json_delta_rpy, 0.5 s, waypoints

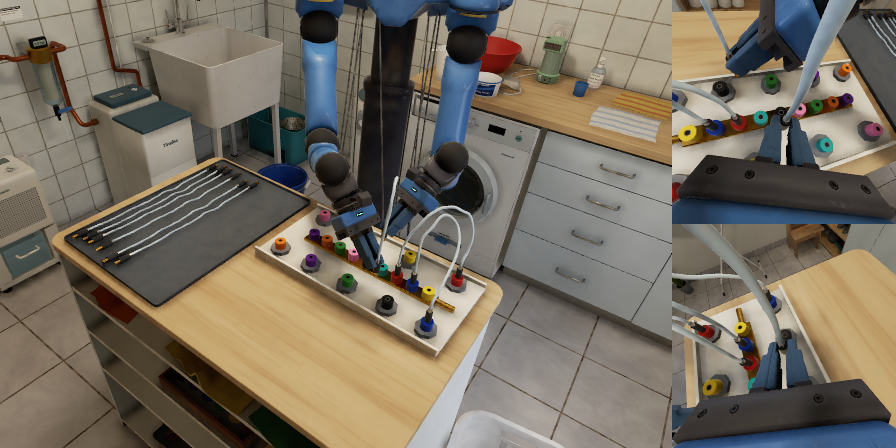R 733 59 116, 45 54 -71, 76 -64 0, 12. L 607 79 119, 46 -55 -70, -76 -64 1, 13. Base. Camera 1554 90 820, -79 -12 -60, -18 98 5

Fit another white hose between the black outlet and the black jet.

{"right": {"position": {"x": 1.2, "y": 1.7, "z": -12.5}, "rotation": {"roll": 0.1, "pitch": -0.1, "yaw": -0.1}, "grip": 0.00}, "left": {"position": {"x": 1.8, "y": 0.5, "z": -14.9}, "rotation": {"roll": 0.3, "pitch": -0.1, "yaw": 0.9}, "grip": 0.00}, "base": {"forward": 0.0, "left": -0.1, "turn_left": 0.0}}
